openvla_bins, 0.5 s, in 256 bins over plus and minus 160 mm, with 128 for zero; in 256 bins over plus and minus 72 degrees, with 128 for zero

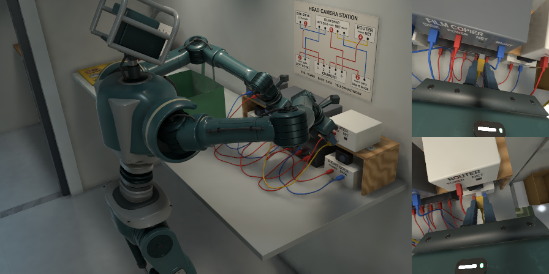R 409 10 1487, 57 55 61, 49 37 -79, 15. L 306 -65 1648, 57 55 61, 50 37 -79, 15. Base. Camera 933, -9 -88 -46

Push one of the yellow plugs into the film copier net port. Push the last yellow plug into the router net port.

148 123 133 127 127 129 0 143 120 141 129 128 128 0 128 128 128
